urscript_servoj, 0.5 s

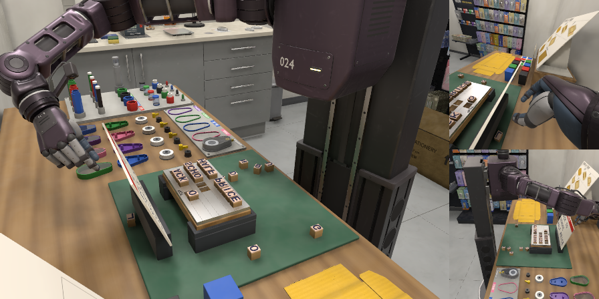R joints 85 56 -107 80 143 -68 -54, 437 -197 180, -49 21 -85, 35 93 2, 15, tips 13 20 105, 13 58 105, 6 36 62, -9 34 55, -18 33 50. Torso joints 770. Base. Camera 610 380 491, -57 -68 -46, -77 64 0
servoj([1.4865, 0.9732, -1.8663, 1.4007, 2.4983, -1.1919, -0.9442])
rq_move(208)
set_thumb([0.013, 0.020, 0.105])
set_index([0.013, 0.058, 0.105])
set_middle([0.006, 0.036, 0.062])
set_ring([-0.009, 0.034, 0.055])
set_little([-0.018, 0.033, 0.050])
set_torso([0.770])
set_base([0.000, 0.000, 0.0000])

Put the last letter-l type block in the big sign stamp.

servoj([1.2029, 0.8236, -1.8816, 1.0807, 2.5911, -1.2352, -1.1886])
rq_move(209)
set_index([0.013, 0.059, 0.105])
set_middle([0.006, 0.036, 0.063])
set_torso([0.771])
set_base([0.000, 0.000, 0.0001])
